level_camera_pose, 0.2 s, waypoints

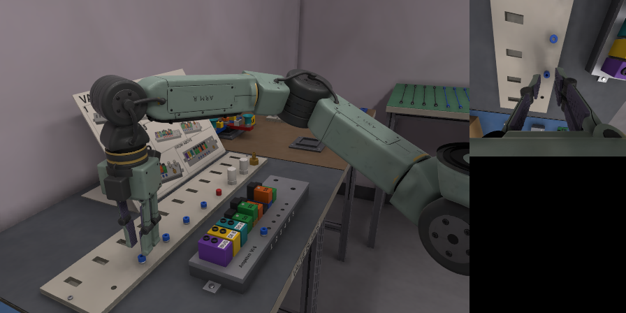R -173 361 511, 1 100 0, 96 -1 -29, 26. Base. Camera 425, -1 38 93, 100 2 0
R457590378501600500596499471026 B500500500

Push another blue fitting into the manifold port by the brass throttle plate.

R456592378500600500596500471026
